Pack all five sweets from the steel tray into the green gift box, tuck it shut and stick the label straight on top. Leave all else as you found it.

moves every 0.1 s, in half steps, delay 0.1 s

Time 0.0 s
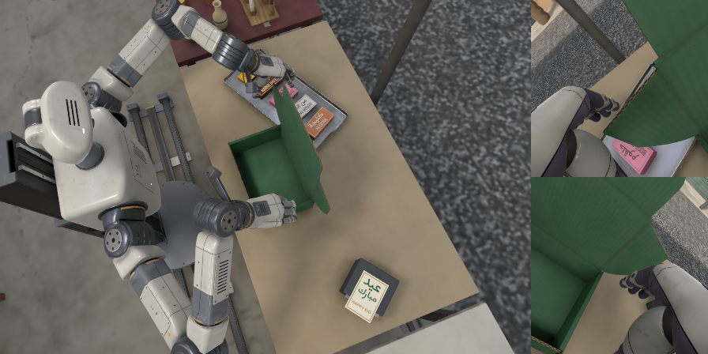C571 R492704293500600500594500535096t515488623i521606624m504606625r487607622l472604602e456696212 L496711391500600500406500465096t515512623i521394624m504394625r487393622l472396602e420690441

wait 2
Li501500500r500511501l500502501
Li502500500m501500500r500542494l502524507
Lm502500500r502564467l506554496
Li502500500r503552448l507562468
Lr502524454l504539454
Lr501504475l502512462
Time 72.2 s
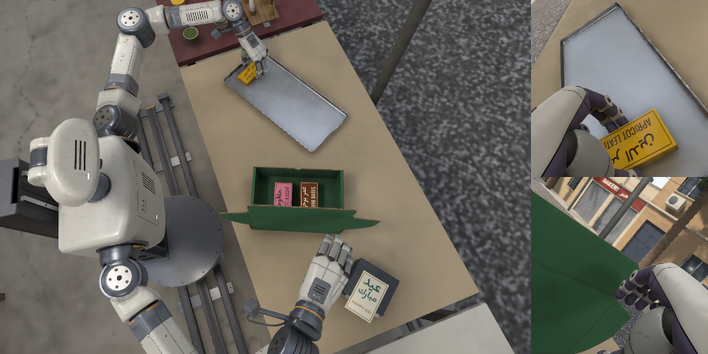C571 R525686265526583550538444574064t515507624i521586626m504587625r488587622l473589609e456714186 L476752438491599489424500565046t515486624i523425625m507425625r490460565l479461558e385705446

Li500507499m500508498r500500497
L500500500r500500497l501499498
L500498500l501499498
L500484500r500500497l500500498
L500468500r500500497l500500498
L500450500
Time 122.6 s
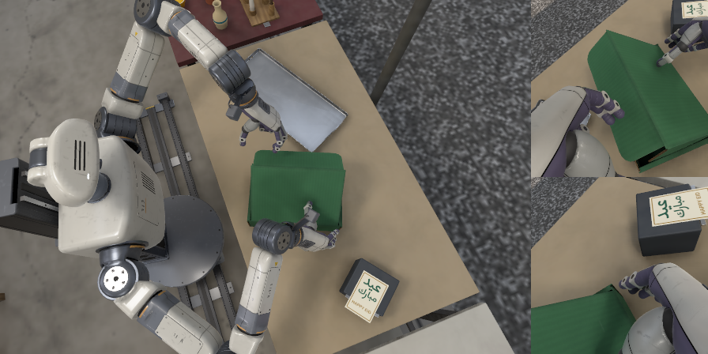C571 R530727293528566570564542435096t518491622i521604625m504606625r487607621l472603603e472713203 L492697336476591465403478509073t515497624i524410625m507409625r490460566l479461560e426665416

R498522501511498514500t495502500 L565504487490506495500e537518479
R498518501510496512500 L544502491492504495500e522510486
R498516501508496509500t494502500 L525502494
L508502497497500499500
hold
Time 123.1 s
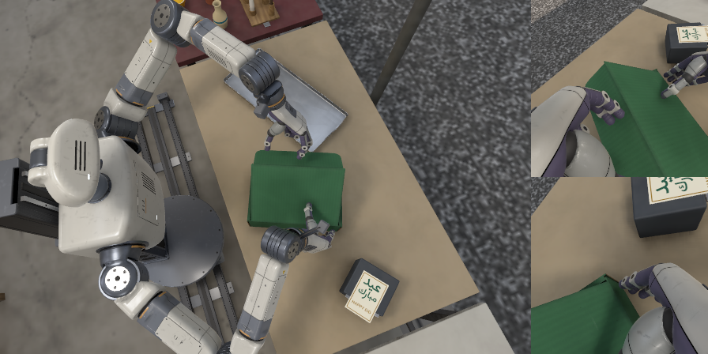C571 R529731293520562576559555441096t517491622i521604625m504606625r487607621l472603603e470715201 L504698334477589460403481514073t515497624i524410625m507409625r490460566l479461560e432668413

Rt494502500 L501500502
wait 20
Rt496502501
hold
hold
R500504504t496502500
hold
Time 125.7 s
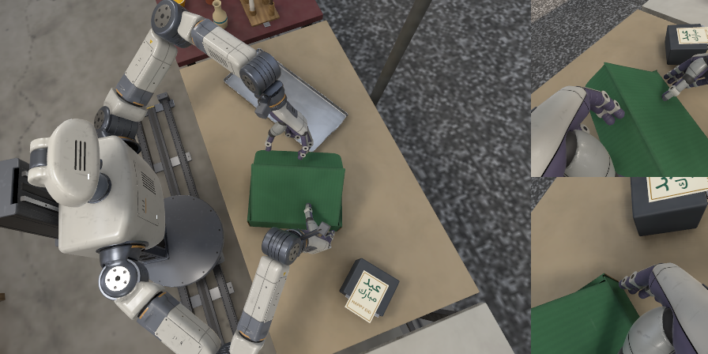C571 R529731293519561576559555441096t515491623i521604625m504606625r487607621l472603603e470715201 L504698334477589460403481514073t515497624i524410625m507409625r490460566l479461560e432668413

hold
L498512508
Rt497502500 L499526517
L498544527
L499550529500502500500
L499548524
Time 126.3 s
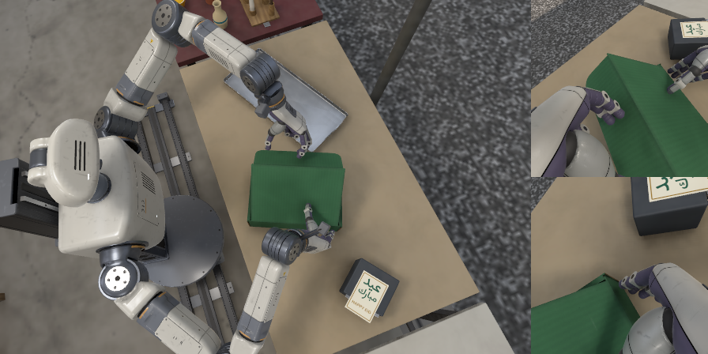C571 R529731293519561577559555441096t515491623i521604625m504606625r487607621l472603603e470715201 L504705338477589460403481514073t515497624i524410625m507409625r490460566l479461560e431672417

R499506506499498498500t497502501 L500538514e494512513
R496508509 L500528507
R495508510500498496500t498502501 L501524502
R495508510t497501499 L500524500
R498510508498498497500t497500499 L501526497
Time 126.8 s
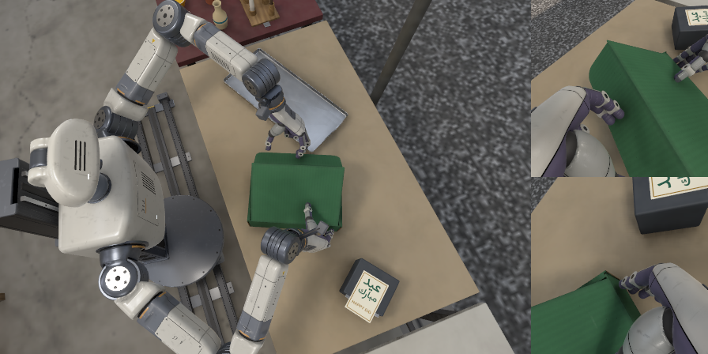C571 R528732294520561577560555442096t516493624i521604625m504606625r487607621l472603603e470716201 L504712340477589460403481514072t515497624i523410625m507409625r490460566l479461560e430674419

R502510506495498496500 L500528496i501499500
R500510504 L500528496
R499508503498498497500 L498526494
R499510503498498497500 L498526494
R501510502497498495500t496501500 L501528497
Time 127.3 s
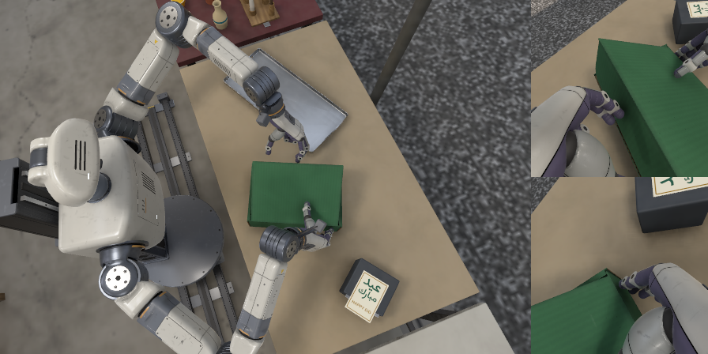C571 R528733294520561576561553441096t516491623i521604625m504606625r487607621l472603603e470716201 L504718339477589460403482514073t515497624i523409625m507409625r490460566l479461560e431677420

R503512501496496493500 L501530502
R503514501496496493500 L502532503
R503514501497498495500 L500530504i501500500e500508504
R502514499497498495500 L500528504e499504503
R502512499496498493500 L500524504
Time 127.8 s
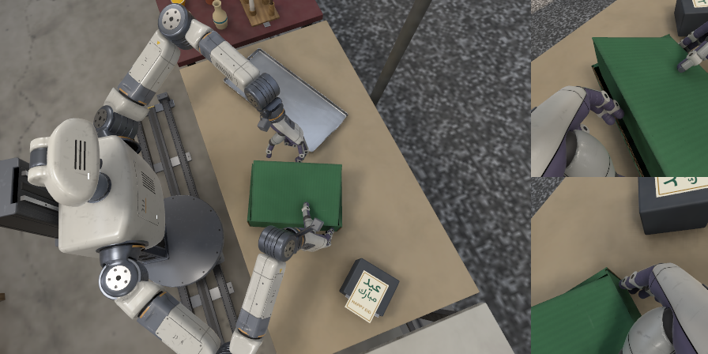C571 R529735295521562576564549441096t516489622i521604625m504606625r487607621l472603603e470717201 L504726340477589460403481514073t515497624i524409625m507409625r490460566l479461560e431679421

R502514499 L502522506i501500500
R503514501495498496500t495504500 L502518506
R503512501495498496500 L502514506
R503512501497498495500t493505501 L502508503
hold
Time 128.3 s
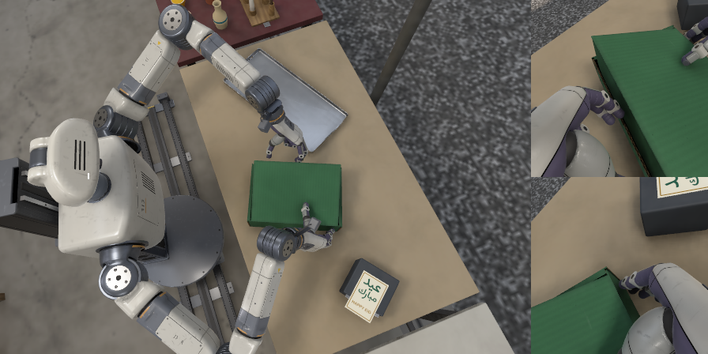C571 R529737294523563575567546441096t518488622i521604625m504606625r487607621l472603603e470718200 L504730341477589460403481515073t515497624i524409625m507409625r490460566l479461560e431681422

Rt492505501 L503502501
hold
Rt491507501
R500508500496498498500 Li501499500
Rt490506500
hold
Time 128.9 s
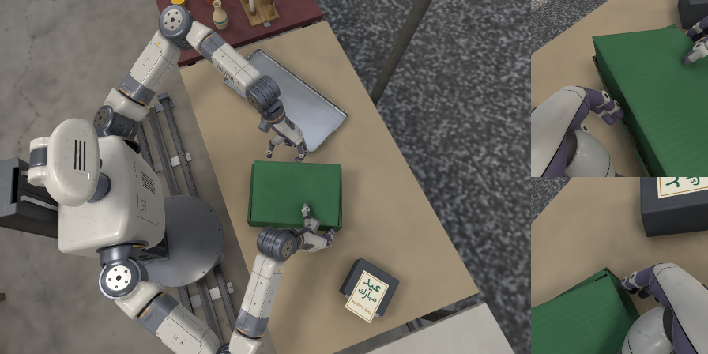C571 R529737294523562575567546441096t517487622i521604625m504606625r487607621l472603603e469718200 L504730342477589460403481515073t515497624i524410625m507409625r490460566l479461560e431681422

hold
Rt490506500
R502508499
Rt489506500
Rt489506501
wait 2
Rt490506500
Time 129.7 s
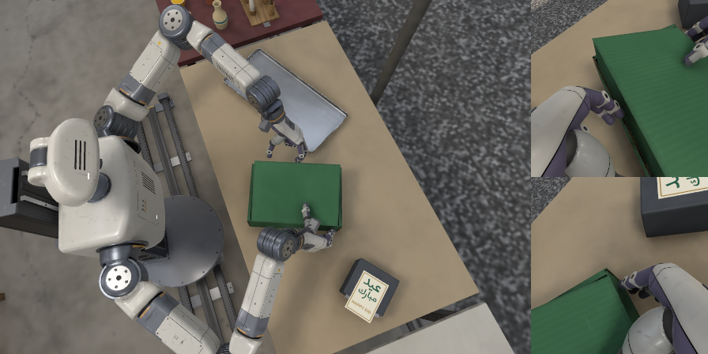C571 R529737294523562575567546441096t515488623i521604625m504606625r487607621l472603603e469718200 L504730342477589460403481514073t515497624i524410625m507409625r490460566l479461560e431681422

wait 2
Rt491506500
R500508500
Rt492505500
hold
Rt494504500
hold
Rt496504500
Rt496504500
Rt497504500
Rt498504500
hold
Rt497505501
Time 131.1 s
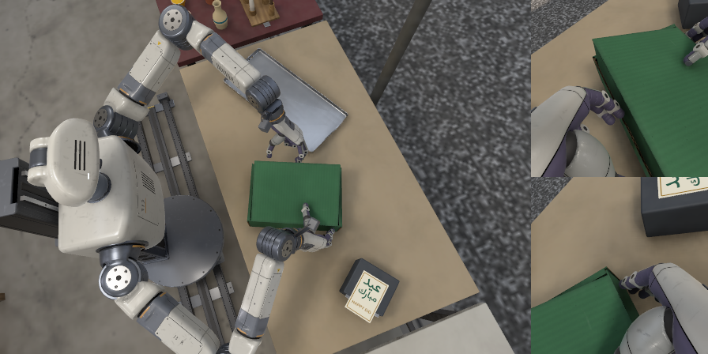C571 R529737294523563575567545442096t517488622i521604625m504606625r487607621l472603603e469718200 L504730342477589460403481514073t515497624i524409625m507409625r490460566l479461560e431681422

Rt495505501 Li501499501
hold
hold
Rt496506501
Li501499499
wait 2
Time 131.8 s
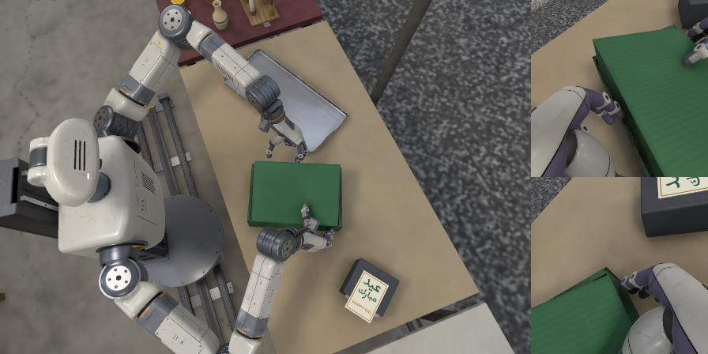C571 R529737294523563575567545442096t517488622i521604625m504606625r487607621l472603603e469718200 L504730342477589460403481514073t515497624i524409626m507409625r490460566l479461560e431681422

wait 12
Rt495505501
hold
hold
hold
Li502499499
hold
hold
Li501500500
Li501500501
hold
hold
hold
hold
hold
hold
Li500499500
hold
hold
hold
hold
hold
hold
Li501500500
hold
L500496500
L501474502504500500500
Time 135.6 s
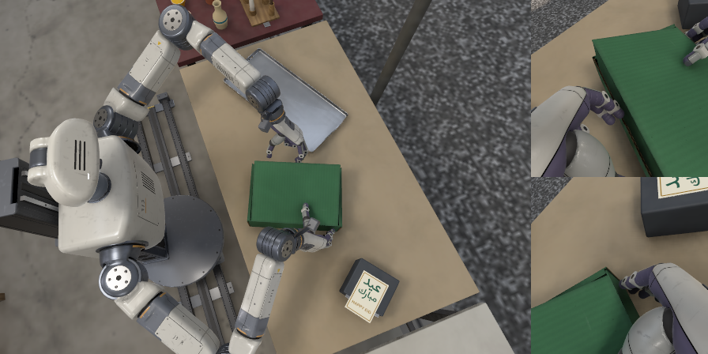C571 R529737294523563575567545442096t517488622i521604625m504606625r487607621l472603603e469718200 L504730342477589460403481514073t515497624i523409625m507409625r490460566l479461560e431681422

L502450506509500499500
L503432508516500499500
L502430506519500500500
L501452490522500498500i499500500e505450464
L500482469525502498500e515452453
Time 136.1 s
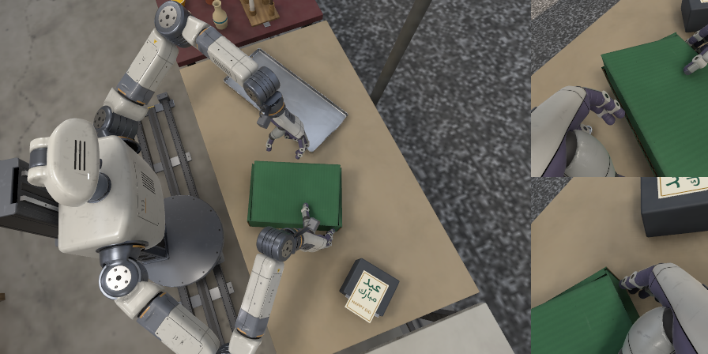C571 R529737294523563575567545441096t517488622i521604625m504606625r487607621l472603603e469718200 L504717343478593470403480512073t515497624i524409626m507409625r490460566l479461560e431672417

L498502447527500497500e524454437
Re500494500 L497508438525500498500e528462432
L498516452521500499500e523472446
L500526474513500499500
L501540490509500499500
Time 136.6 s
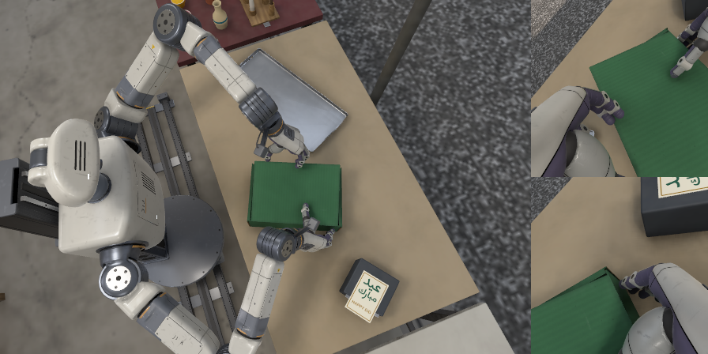C571 R529737294523563575567545441096t517489622i521604625m504606625r487607621l472603603e469717200 L503718332479597489402480509073t515497624i523409625m507409625r490460566l479461560e436664404

R502500499 L500546496506500501500
R501486483t497504500 L501544497
R499468465498498497500t500513503i500493501m500493500r500492500l500494503 L501538497
R498454444495492492500t502517502i500488501m500488500r500487500l500490505 L499532498502500499500
R501454433490486485500t502515501i500490500m500488500r500487500l500490505 L499526498m500499500
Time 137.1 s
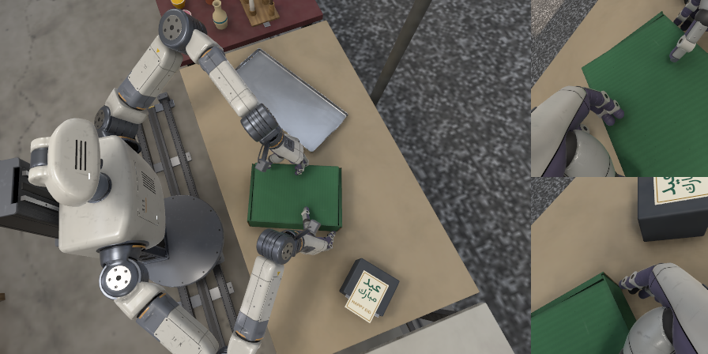C571 R529734290523563574568544441088t513498624i521599626m504603625r487603621l473599605e466715196 L503727332479597492402479508072t515497624i523409625m506410625r490460566l479461560e439667403

R506466435489478479500m500488500r500487500l500488503 L500520500m500499500
R508482445487474475500t500506500i500494499m500488500r500487500l500489502 L500510500
R508490452485472472500t500507500i500490500m500488500r500487500l500487501 L501486502m500498501e494492499
R507490455485472472500t500508500i500489500m500488500r500488500l500489500 L504462507497500499500t500492500i500507500m500507501e488486503
R507492455485474472500t500508500i500489500m500488500r500488500l500489500 L514442529494500494500t500487500i500512500m500512500e476488522
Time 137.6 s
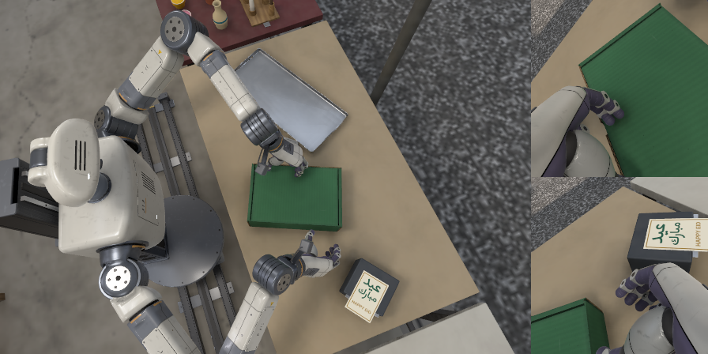C571 R530727276521567571586522453055t515514625i521585626m504583625r488582621l473580610e455714185 L504729332479598493402480508073t515497624i523409625m506409625r490460566l479461560e438666403

R506492454486474474500t500509500i500489500m500488500r500488500l500491500 L522434554491498489500t500487500i500511500m500512500
R507492455486472474500t500509500i500488500m500490500r500495500l500496500 L530436578486496485500t500488500i500511500m500512500
R507492455486472474500t500503500i500494500m500495500r500496500l500498500 L534444585485498484500t500498500i500501500m500502500
R507492455485474472500t500504500i500495500m500497500 L535450586484498482500t501487498i500507499m500507498r500499498l500500498
R507492455485474472500t500504499i500497499 L533454579487498482500t500498500i500505500m500504500r499500500l499500500e465518546
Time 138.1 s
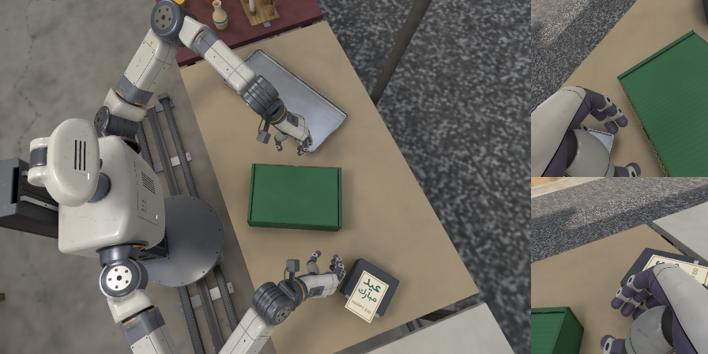C571 R532725264521571567596496474030t515524625i521570626m504569625r488569621l473571609e443713177 L510714347490598483401491508043t515482624i523423626m506424626r490460566l479461560e430669416

R507492455486472474500t501510498i500494499m500497499 L526464559490498488500t500497500m500504500
R508492452486472474500t500501500i500499500m500499500 L517476539493498493500t500494499i500504499m500504499r499500500l500499500
R508494452485474472500 L510488520t501480495i499510498m500510497r500500497l501500497
R509496454483474473500 Lt500501500i500499500m500500501r501500500l501500500
R508496457484472475500 Li501497501m500497502
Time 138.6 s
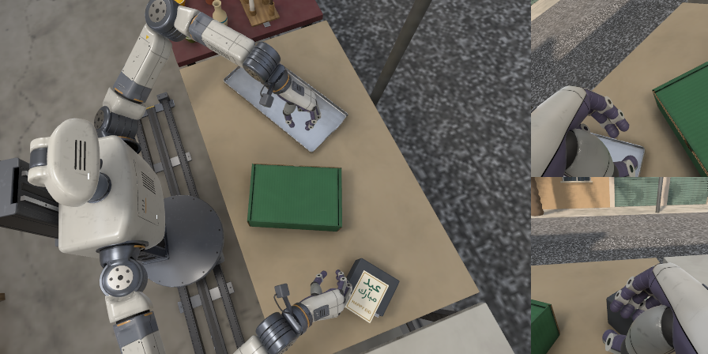C571 R534724253524574563596471498024t515528624i521567625m504567625r488568621l473570609e434712173 L515707358498597476400500506017t516466622i523434624m506434623r490460564l479461558e426671421

R511496453486472474500t500499500 L499502498t499513503m500494502r500500502
R512500455485472472500
R513502454485472472500
R514502455485472472500
R514506455485472472500
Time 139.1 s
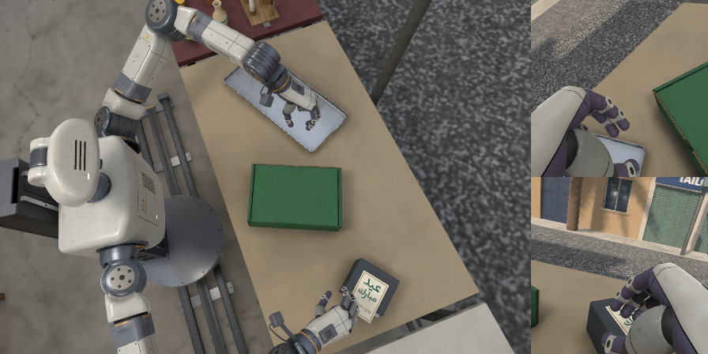C571 R537723241526576559584452525025t515526624i521567626m504567625r488568621l473570610e431712171 L515707358498597476400500506035t515478624i524429625m506428626r490460566l479461559e426671421

R517510459485472472500
R518512458485472472500
R523516457485472472500
R524518456485472472500
R527526460486474474500
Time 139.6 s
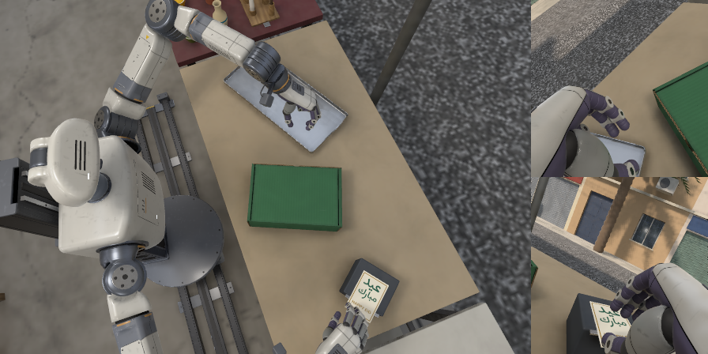C571 R542726230531577556562439549025t515526624i521567626m504567625r488568621l473570610e436716174 L515707358498597476400500506035t515478624i524429625m506428626r490460566l479461559e426671421

R528526461485476476500e539518520
R524524471488480481500e536512520
R519516481491486486500
R511510491
hold
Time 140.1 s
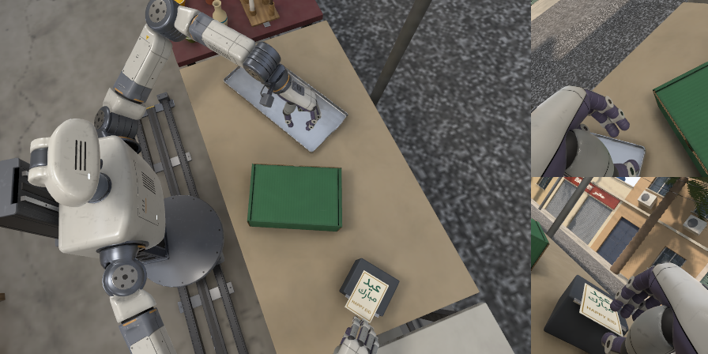C571 R548731223535576555541435564025t515526624i521567626m504567625r488568621l473570610e444719178 L515707358498597476400500506035t515478624i524429625m506428626r490460566l479461559e426671421

R499500498
hold
hold
R504508507502500496500
R512522516507500493500
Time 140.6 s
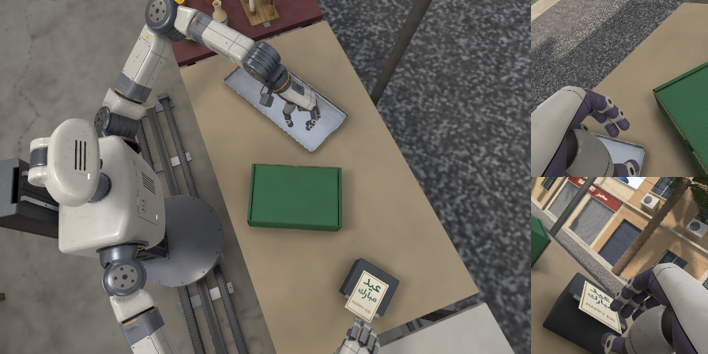C571 R548732222535576554541435564025t515526624i521567626m504567625r488568621l473570609e444719178 L515707358498597476400500506035t515478624i524429625m506428626r490460566l479461559e426671421

R517530527512498493500e514538515
R522530531512498493500e520546521
R522520531508500495500e520542521
R520508532505500497500e519528519
R515502524e514518515
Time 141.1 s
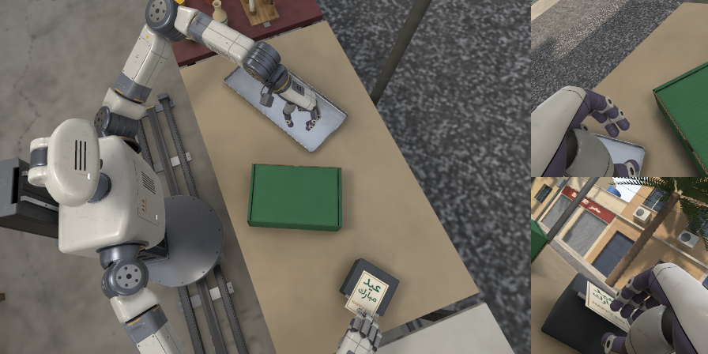C571 R552737228538570560537429559025t515526624i521567626m504567625r488568621l473570609e447727181 L515707358498597476400500506035t515478624i524429625m506428626r490460566l479461559e426671421

Re508510509
hold
Rt500501500i500498500m500499500l500499500
Rt500505500i500494500m500495500r500496500l500495500
Rm500495500
